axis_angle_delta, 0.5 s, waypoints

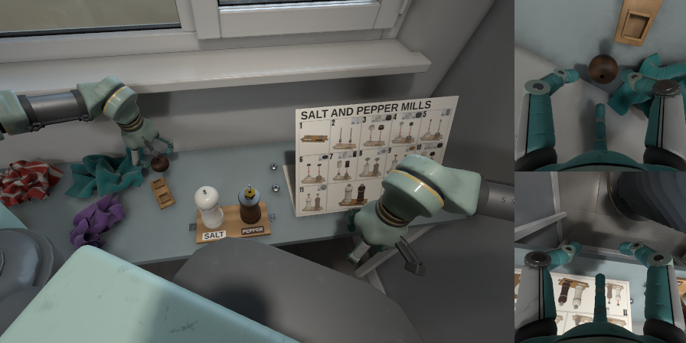R 365 -122 88, 0 0 -100, -15 99 0, 63, tips 0 -40 147, 34 20 147, -34 20 146. L 434 512 69, 18 10 -98, -98 -4 -19, 70, tips 0 43 146, 38 -22 146, -37 -22 147. Base. Head 21 52. Camera 95 29 611, 57 22 -79, 37 -93 0

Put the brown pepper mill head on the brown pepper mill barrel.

right position: 0.0 0.0 0.0; thumb: 0.0 -0.1 0.0; index: 0.0 0.0 0.0; middle: 0.0 0.0 0.0
left position: 0.0 0.0 -4.8; gripper: 6.8; thumb: 0.0 -0.1 0.0; index: -0.1 0.1 0.0; middle: 0.1 0.0 0.0
